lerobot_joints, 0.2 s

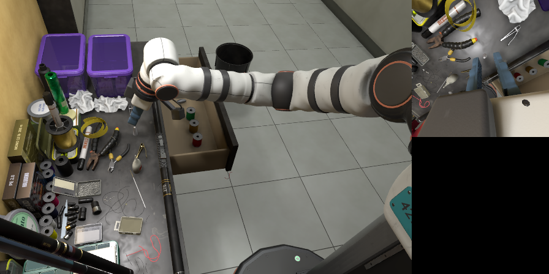R joints 11 47 92 39 -83 22, 461 -457 788, 33 -13 -94, -36 -93 0, 26. Torso joints 690. Camera 446 64 1344, -21 -61 -77, -97 21 10
{"j1.pos": 11.3, "j2.pos": 46.8, "j3.pos": 92.0, "j4.pos": 39.1, "j5.pos": -83.4, "j6.pos": 22.0, "grip.pos": 27, "t1.pos": 690.1}

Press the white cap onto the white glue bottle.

{"j1.pos": 11.9, "j2.pos": 43.7, "j3.pos": 89.1, "j4.pos": 36.3, "j5.pos": -82.0, "j6.pos": 20.3, "grip.pos": 27, "t1.pos": 690.1}
